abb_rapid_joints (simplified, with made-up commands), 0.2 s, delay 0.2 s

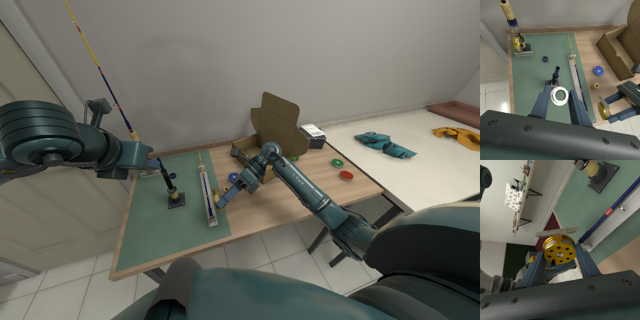R joints 26 24 -23 98 -85 93 -12, 391 -57 107, -29 84 -46, 66 -17 -73, 51. L joints 79 44 -65 127 -118 88 56, 458 108 246, 56 -21 -80, -36 -93 0, 31. Torso joints 382. Base. Head -17 41. Camera 109 -25 518, 72 -22 -66, -30 -95 0
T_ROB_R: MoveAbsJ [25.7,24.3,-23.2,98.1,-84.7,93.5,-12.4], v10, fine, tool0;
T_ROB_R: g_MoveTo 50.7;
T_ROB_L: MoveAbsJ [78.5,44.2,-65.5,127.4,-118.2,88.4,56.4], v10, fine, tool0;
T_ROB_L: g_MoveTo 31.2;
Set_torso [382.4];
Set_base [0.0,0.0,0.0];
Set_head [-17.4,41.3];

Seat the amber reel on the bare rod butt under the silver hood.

T_ROB_R: MoveAbsJ [31.0,10.1,-26.2,81.3,-77.7,88.3,1.0], v400, fine, tool0;
T_ROB_R: g_MoveTo 41.6;
T_ROB_L: MoveAbsJ [78.7,45.1,-64.9,126.3,-117.5,88.2,55.3], v30, fine, tool0;
T_ROB_L: g_MoveTo 25.6;
Set_base [0.0,-0.2,0.0];
